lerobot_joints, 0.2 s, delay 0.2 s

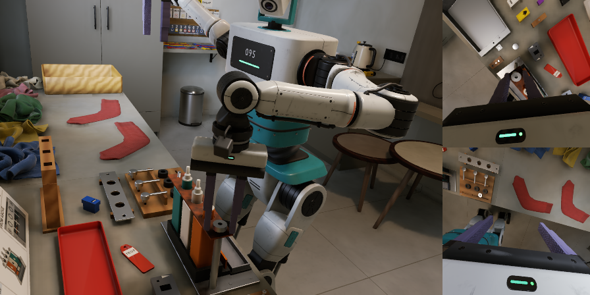R joints 147 57 -105 106 130 -113 53, 330 -283 1194, 0 0 -100, 0 -100 0, 128. L joints 92 64 -86 87 -90 95 -103, 490 410 946, 1 0 -100, 81 -58 1, 37. Torso joints 348. Base. Camera 845 884 1362, -53 -75 -40, -84 54 10
{"right_j1.pos": 147.1, "right_j2.pos": 57.1, "right_j3.pos": -105.4, "right_j4.pos": 106.3, "right_j5.pos": 129.6, "right_j6.pos": -112.8, "right_j7.pos": 53.2, "right_grip.pos": 100, "left_j1.pos": 91.7, "left_j2.pos": 63.6, "left_j3.pos": -86.5, "left_j4.pos": 86.7, "left_j5.pos": -89.6, "left_j6.pos": 94.6, "left_j7.pos": -102.6, "left_grip.pos": 29, "t1.pos": 348.3, "forward.pos": 0.0, "left.pos": 0.0, "turn_left.pos": 0.0}

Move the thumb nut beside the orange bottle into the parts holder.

{"right_j1.pos": 147.1, "right_j2.pos": 57.1, "right_j3.pos": -105.4, "right_j4.pos": 106.3, "right_j5.pos": 129.6, "right_j6.pos": -112.8, "right_j7.pos": 53.2, "right_grip.pos": 100, "left_j1.pos": 91.7, "left_j2.pos": 63.6, "left_j3.pos": -86.5, "left_j4.pos": 86.7, "left_j5.pos": -89.6, "left_j6.pos": 94.6, "left_j7.pos": -102.6, "left_grip.pos": 0, "t1.pos": 348.3, "forward.pos": 0.0, "left.pos": 0.0, "turn_left.pos": 0.0}
